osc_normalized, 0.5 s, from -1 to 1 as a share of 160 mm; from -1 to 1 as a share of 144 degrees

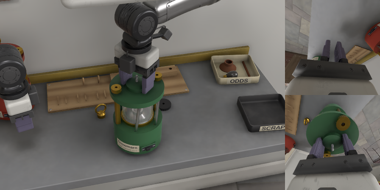R 162 2 201, 0 0 -100, -72 -70 0, 54. L 151 290 131, 1 0 -100, 98 21 1, 16. Base. Camera -558 140 786, 74 -16 -65, -21 -98 0

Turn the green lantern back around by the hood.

[-0.001, -0.009, -0.034, 0.000, 0.000, 0.023, 0.07, 0.000, 0.000, 0.000, 0.000, 0.000, 0.000, 0.65, 0.000, 0.000, 0.000]
